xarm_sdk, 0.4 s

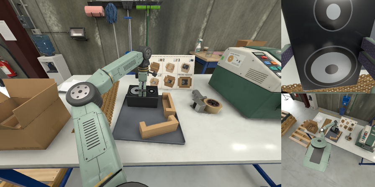R 764 -144 102, -3 1 -100, -96 29 3, 119. Base. Head -12 35. Camera 241 -18 457, 80 -17 -57, -21 -98 0
arm.set_servo_cartesian([764.2, -144.2, 101.8, 178.5, -0.1, -106.6])
arm.set_gripper_position(840)
base.move(0.0, 0.0, 0.0)
head.move(-11.9, 34.9)

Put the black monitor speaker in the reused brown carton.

arm.set_servo_cartesian([743.7, -138.1, 106.8, 194.4, -0.2, -106.6])
arm.set_gripper_position(703)
base.move(0.0, 0.2, 0.0)
head.move(-12.0, 34.9)
